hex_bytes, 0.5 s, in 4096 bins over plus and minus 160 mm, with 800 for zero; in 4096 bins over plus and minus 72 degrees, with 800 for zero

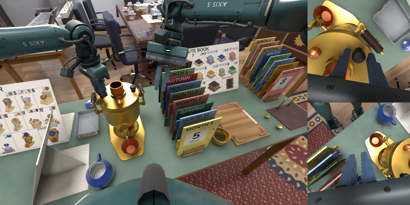R 21 269 342, -18 90 -40, -98 -12 17, 11. L -202 345 408, 1 100 1, -77 0 64, 32. Base. Head 0 45. Camera 609, 0 70 71, 100 0 0

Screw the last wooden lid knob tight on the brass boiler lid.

800800800800800800E6C8028018008017FE1E3B56800800800800800
